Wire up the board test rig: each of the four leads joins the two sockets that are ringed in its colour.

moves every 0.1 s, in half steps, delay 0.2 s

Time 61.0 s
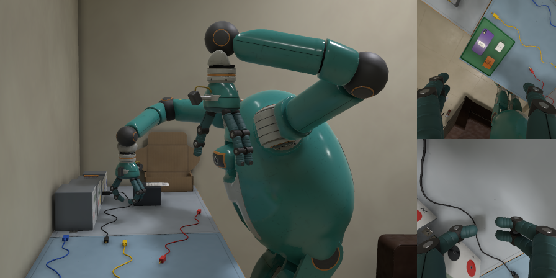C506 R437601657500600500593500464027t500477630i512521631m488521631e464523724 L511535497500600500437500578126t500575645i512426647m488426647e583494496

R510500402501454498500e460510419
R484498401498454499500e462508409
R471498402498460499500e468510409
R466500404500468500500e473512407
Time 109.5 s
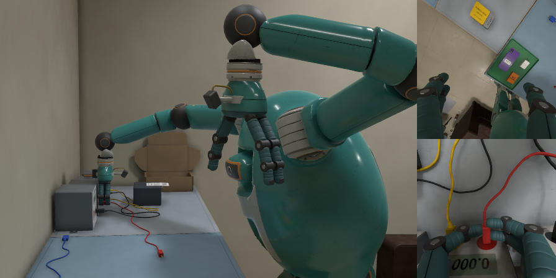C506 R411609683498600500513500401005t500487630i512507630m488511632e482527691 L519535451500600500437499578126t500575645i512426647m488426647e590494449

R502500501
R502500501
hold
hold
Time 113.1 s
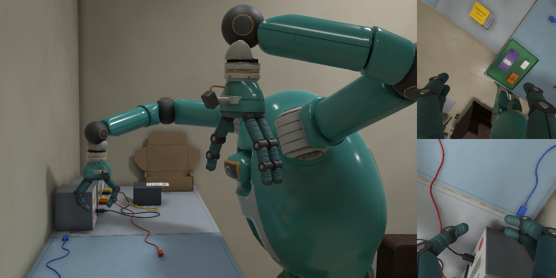C506 R416595616500600500411500454059t500462637i512537638m488538638e467522670 L518535451500600500437500578126t500575645i512426647m488426647e590493449

R449520462501542503500
R450524464501520503500
R462530476
R477530486
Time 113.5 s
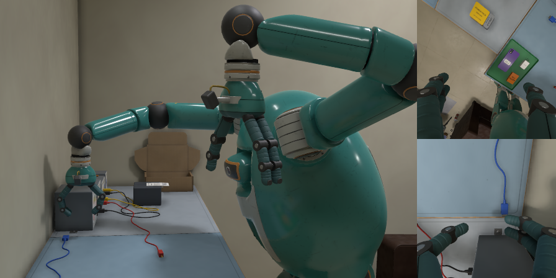C506 R406599608500600500401500484059t500462637i512537638m488538638e461526656 L518535451500600500437500578126t500575645i512426647m488426647e590494449

R489522495
R496512498
hold
R500502500
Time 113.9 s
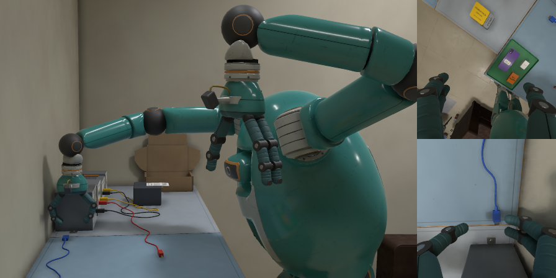C506 R403603606500600500401500485059t500462637i512537638m488538638e460529652 L518535451500600500437500578126t500575645i512426647m488426647e590494449

hold
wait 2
R497508501
R494516500500498500500
R494524500500496500500
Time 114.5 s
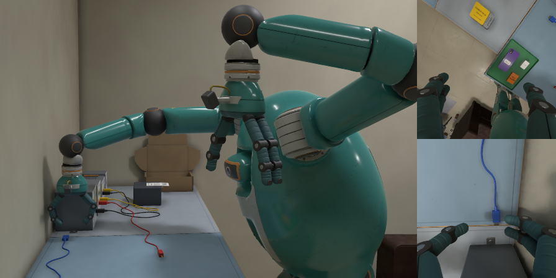C506 R402604606500600500401500485059t500462637i512537638m488538638e460530652 L518535451500600500437500578126t500575645i512426647m488426647e590494449

R494530500
R496534500
R497534501500498500500
R498528499
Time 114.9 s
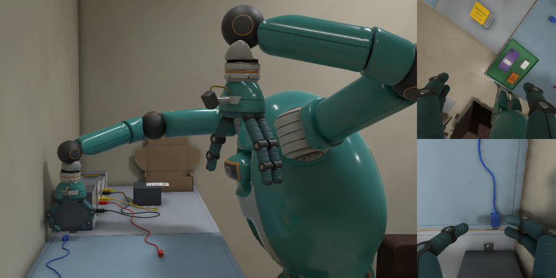C506 R401610606500600500401500483059t500462637i512537638m488538638e460534649 L518535451500600500437500578126t500575645i512426647m488426647e590494449

R500522500
R500514500
R500510500
hold
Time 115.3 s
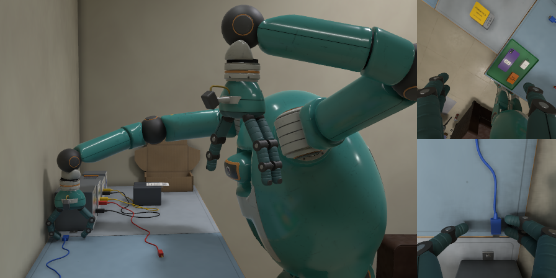C506 R401615606500600500402500482059t500462637i512537638m488538638e460537648 L518535451500600500437500578126t500575645i512426647m488426647e590494449

hold
Rt500502499i500497496m500497496
Rt500506497i500496499m500496499
Rt500517494i500487498m500487498
R500500500t500526488i500481495m500481495
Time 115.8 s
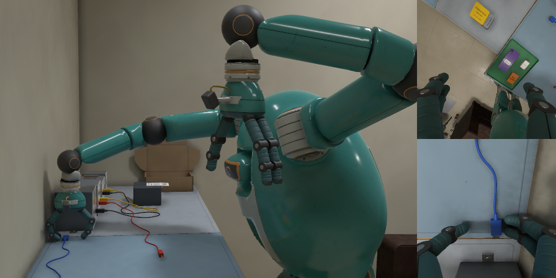C506 R401616606500600500402500482054t500463636i512535636m488535636e460537648 L518535451500600500437500578126t500575645i512426647m488426647e590494449

Ri500482494m500481494
Rt500512495i500489496m500489496
Rt500480506i500514501m500514501
hold
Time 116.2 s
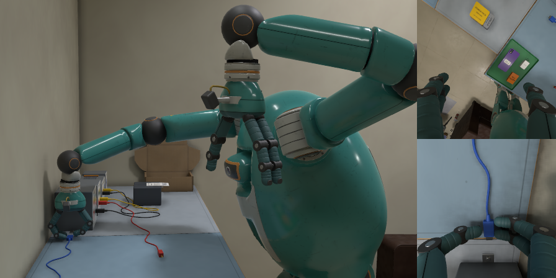C506 R401616606500600500402500482012t500488625i512517631m488517631e460537648 L518535451500600500437500578126t500575645i512426647m488426647e590494449

hold
hold
Rt500500498i500499497m500499497
R501502498t500506499i500496499m500496499
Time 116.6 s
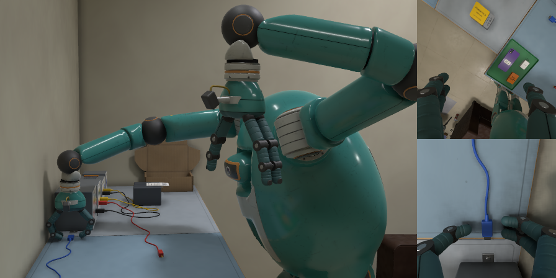C506 R401616606500600500402500482050t500466632i512533634m488533634e460537648 L518535451500600500437500578126t500575645i512426647m488426647e590494449

R501506498t500515495i500489496m500489496
R501508498t500521491i500484494m500484494
R500506500t500525486i500477489m500477489
R500506500t500497502i500501501m500500501
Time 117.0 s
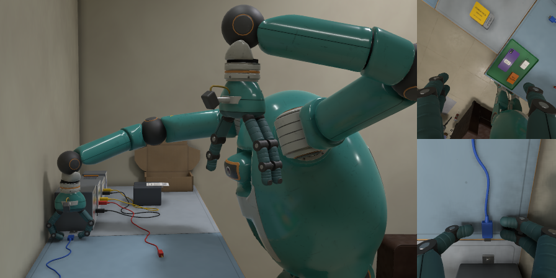C506 R401617606500600500402500482028t500478628i512524630m488524630e460538648 L518535451500600500437500578126t500575645i512426647m488426647e590494449

Ri500507504
R501502498t500485508i500511506
R502508501t500488506
Rt500490505
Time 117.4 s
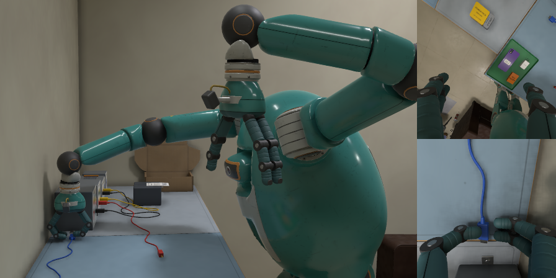C506 R401616605500600500402500482024t500481626i512522630m488522630e460538647 L518535451500600500437500578126t500575645i512426647m488426647e590494449

Rt500491506
Rt500497502
Rt500501501
Rt500502500
